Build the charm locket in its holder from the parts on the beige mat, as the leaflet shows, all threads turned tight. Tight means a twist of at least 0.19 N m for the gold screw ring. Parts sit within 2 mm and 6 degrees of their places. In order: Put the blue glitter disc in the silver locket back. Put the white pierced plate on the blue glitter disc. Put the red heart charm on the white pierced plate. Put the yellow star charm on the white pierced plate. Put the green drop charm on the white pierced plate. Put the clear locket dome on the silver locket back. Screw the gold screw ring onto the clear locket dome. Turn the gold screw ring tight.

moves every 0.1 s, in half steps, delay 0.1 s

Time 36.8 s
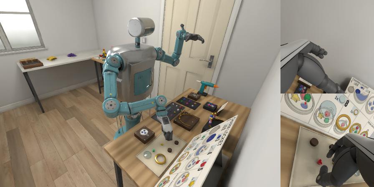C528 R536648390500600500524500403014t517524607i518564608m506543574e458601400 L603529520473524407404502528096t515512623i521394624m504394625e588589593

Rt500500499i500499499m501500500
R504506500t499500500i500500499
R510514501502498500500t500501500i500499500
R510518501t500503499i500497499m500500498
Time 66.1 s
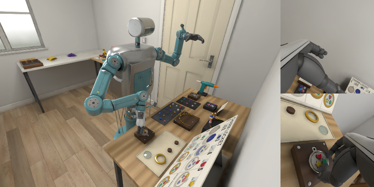C528 R499645398500600500484500401008t518530606i518563608m507544570e435596399 L603529520473524407404502528096t515512623i521394624m504394625e588589593

R500496500
R500488500
R496480500
R490474501e497480490
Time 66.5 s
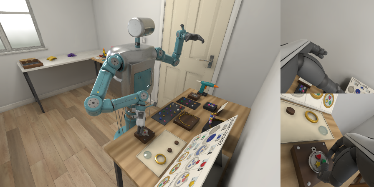C528 R499644398500600500484500401008t518530606i518564608m507543574e435596398 L603529520473524407404502528096t515512623i521394624m504394625e588589593

R490476501e497476488
R494486501e499484492
hold
hold
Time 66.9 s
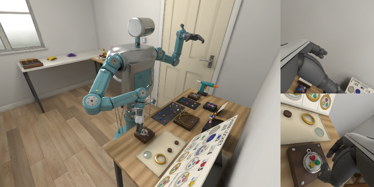C528 R498640399500600500484500401008t518530606i518564608m507543574e434592397 L603529520473524407404502528096t515512623i521394624m504394625e588588594

hold
R506492479500502500500t499494501i499505499
R511488454500504500500t499490500i499511499
R517496425500506500500t497488502i498514500
